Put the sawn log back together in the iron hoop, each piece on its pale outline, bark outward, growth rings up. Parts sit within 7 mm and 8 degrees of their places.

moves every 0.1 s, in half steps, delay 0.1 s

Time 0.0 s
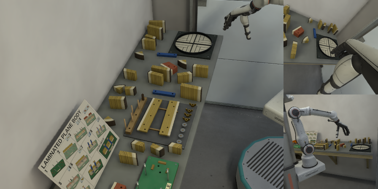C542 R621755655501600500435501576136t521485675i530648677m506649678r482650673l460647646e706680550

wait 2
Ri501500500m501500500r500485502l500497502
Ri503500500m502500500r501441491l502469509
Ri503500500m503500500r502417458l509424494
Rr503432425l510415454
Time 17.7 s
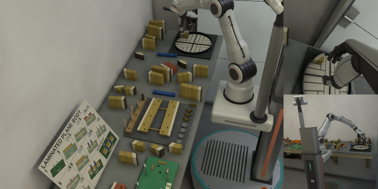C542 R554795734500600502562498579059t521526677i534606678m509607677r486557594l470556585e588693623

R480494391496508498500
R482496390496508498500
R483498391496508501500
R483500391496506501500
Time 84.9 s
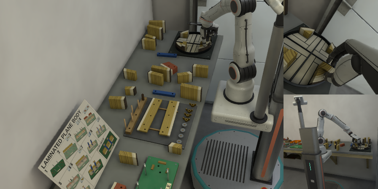C542 R585805710500600500532500595036t521538677i534595678m509595678r486557592l470555583e607680598

R499476498
R490464483
R474458454
R460464428
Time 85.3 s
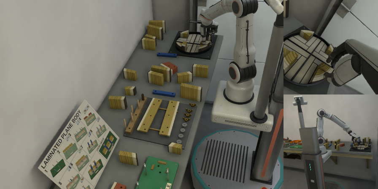C542 R583798706500600501532499595036t521538677i534595678m509595678r486557593l470556585e609679591

R451474412
R446484406
R445490404
R448492404
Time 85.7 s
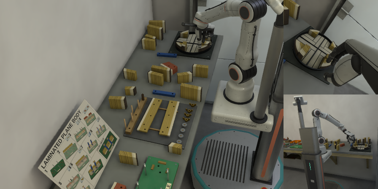C542 R572793687500600502532498595036t521538677i534595678m509595678r486557593l470556585e615678578

R448494402496500501500
R450496400
R452498399496500501500
R453498401
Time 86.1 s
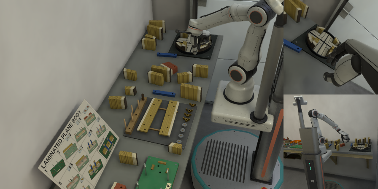C542 R562792665501600503533497594036t521538677i534595678m509595678r486557593l470556585e624679571

R453496401
R453496398
R457496400
R456496398
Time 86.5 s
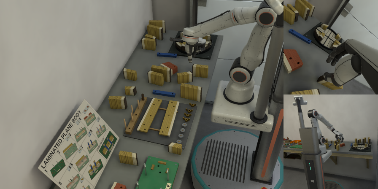C542 R552791644501600503533497594036t521538677i534595678m509595678r486557593l470556585e631680573

R458496397
R459496396
R460496398
R460496398
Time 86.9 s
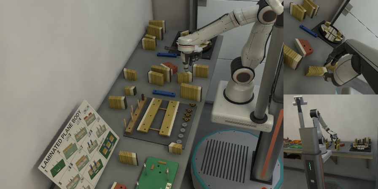C542 R545789625500600503533497594036t521538677i534595678m509595678r486557593l470556585e631680578

R463496398
R465496397
R465496397494500499500
R466496396
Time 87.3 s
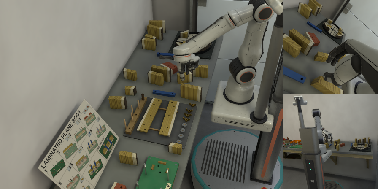C542 R537788602500600503533497594036t521538677i534595678m509595678r486557593l470556585e624679582

R468494395
R468494395
R469496396
R471496395
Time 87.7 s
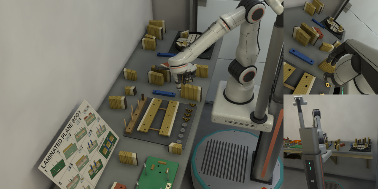C542 R531787580501600503533497594036t521538677i534595678m509595678r486557593l470556585e612678580

R474494396496500501500
R475494394
R475494394496500501500
R476494396
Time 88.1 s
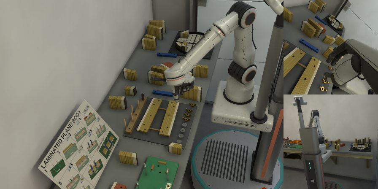C542 R525786554501600502533498594036t521538677i534595678m509595678r486557593l470556585e598680571

R477494393
R480496394
R480496394
R481496395
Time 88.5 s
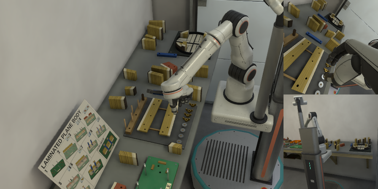C542 R520784531501600502534498594036t521538677i534595678m509595678r486557593l470556585e588685559

R481500392
R484508396496500501500
R485518395
R488532405
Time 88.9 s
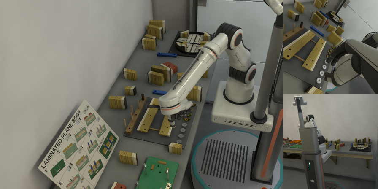C542 R517786508501600502534498594036t521538677i534595678m509595678r486557593l470556585e579693545

R490546421
R494550447
R497544475
R499530491
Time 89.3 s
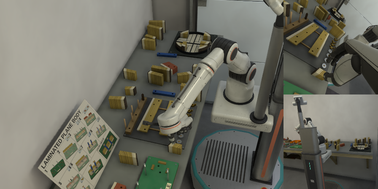C542 R516796495501600502534498594036t521538677i534595678m509595678r486557593l470556585e574701536

hold
hold
hold
hold
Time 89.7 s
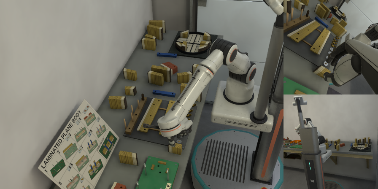C542 R515797495501600500534500594036t521538677i534595678m509595678r486557593l470556585e574701536

R501500502
hold
R504500505
hold
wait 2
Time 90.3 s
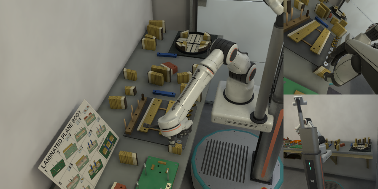C542 R516798495500600500534500594036t521538677i534595678m509595678r486557593l470556585e574701536

R501512502
R501524502
R502534503
R501536502
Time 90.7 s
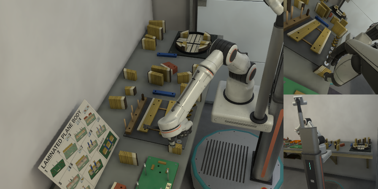C542 R516801495501600500534499594036t521538677i534595678m509595678r486557593l470556585e573702535

R501534502
R501526502
hold
R502502503
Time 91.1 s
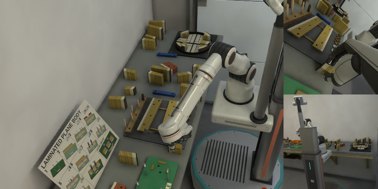C542 R516808495501600501534499594036t521538677i534595678m509595678r486557593l470556585e572704534

R501498502
R501498502
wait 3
R501496502
hold
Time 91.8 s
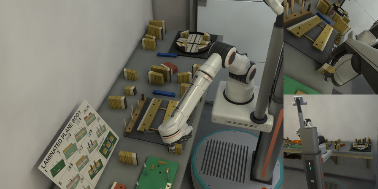C542 R516808495501600500534500594036t521538677i534595678m509595678r486557593l470556585e572704534

hold
hold
Rt500505500i500493500m500494500
Rt500511500i500488500m500488500
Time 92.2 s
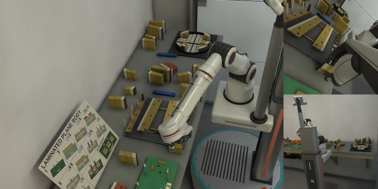C542 R516808495501600500534500594033t521539677i534593678m509594678r486557593l470556585e572703534

Rt500512500i500493500
Rt500499500i499497499
Rt501504498i499496498m499498498l500500499
Rt501509497i499494498m499496497r500501497l501500496
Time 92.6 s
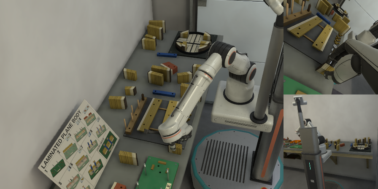C542 R516808495501600500534500594023t521542677i534586678m509586679r486557593l470556585e572703534

Rt501515496i499494498m499496497r500500496
Rm500495498r500500496l501501496
R501488502r500500496l501501496
R501472502r500500496
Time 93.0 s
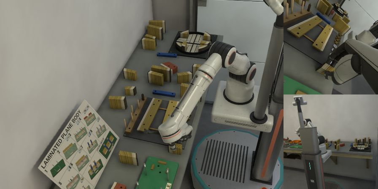C542 R516807495501600500534499594021t521544676i534586678m509587678r486557588l470557579e572703534

R503446508r500501496l500501497
R504422519r500501496l500501497
R507410540
R511414563r499501496l500501497
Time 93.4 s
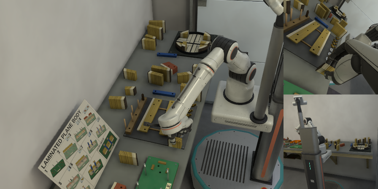C542 R516792499500600500533500594021t521544676i534586678m509587678r486558584l470558575e576697540

R514432584
R517450599
R517468609r500502498l500501499
R518482613
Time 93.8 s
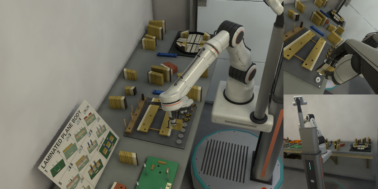C542 R519781516500600499533501594021t521544676i534586678m509587678r486558581l469559573e583689551

R519492615
R519496615r499502499
R519496615
R519498615
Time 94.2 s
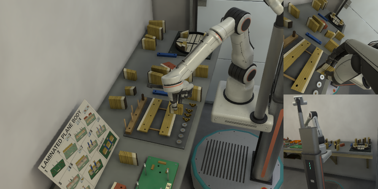C542 R522780540500600499533501594021t521544676i534586678m509587678r485561579l469560573e593682565

R519498615
R519498615
R519498615
R517498616
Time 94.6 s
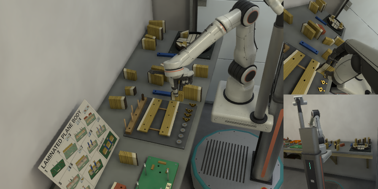C542 R526779567500600498533501594021t521544676i534586678m509587678r485561579l469560573e607679577

R519498618
R520498616
R519498615
R517498616
